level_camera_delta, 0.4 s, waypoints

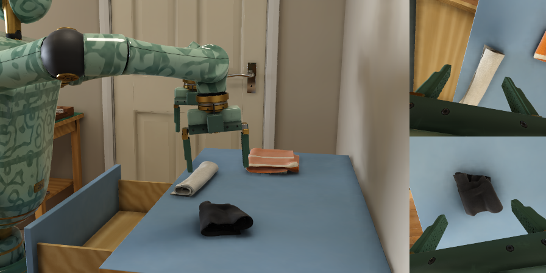R 30 275 1020, 9 100 -1, 100 -9 4, 110. L -29 276 1427, 0 100 1, 99 1 -12, 88. Base. Camera 1217, 0 21 98, 100 -1 0

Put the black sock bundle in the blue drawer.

R499499500500500500500 L499499500500500500500 B519527465
